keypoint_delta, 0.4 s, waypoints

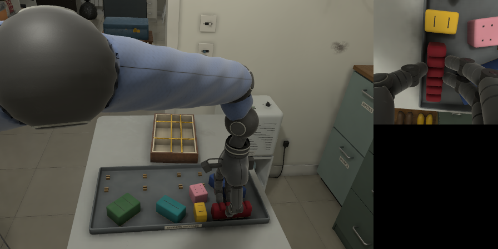R 148 618 598, 1 100 0, -17 0 99, 25, tips 0 -25 176, 15 23 178, -15 23 178. Base. Camera 677, 3 53 85, 100 -6 0

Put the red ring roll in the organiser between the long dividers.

R491433522499501516499501485t500511497i500492497m500491497 B500500500
